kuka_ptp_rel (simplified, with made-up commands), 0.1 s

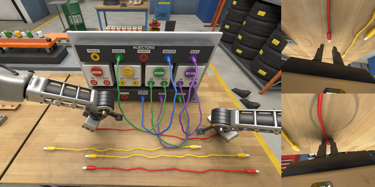R joints 68 57 -111 104 -142 77 -45, 398 -376 15, 21 -49 -85, 92 39 0, 13. L joints 83 29 -121 101 -117 87 -22, 412 225 60, 12 51 -85, -97 23 0, 28. Torso joints 481. Base. Head 0 46. Camera 120 0 555, 70 0 -72, 0 -100 0

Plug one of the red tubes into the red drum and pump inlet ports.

R: GRIP(0.0)
L: PTP_REL {A1 -1.21, A2 -0.97, A3 -0.27, A4 -1.66, A5 -0.46, A6 -0.50, A7 0.29}
L: GRIP(29.8)
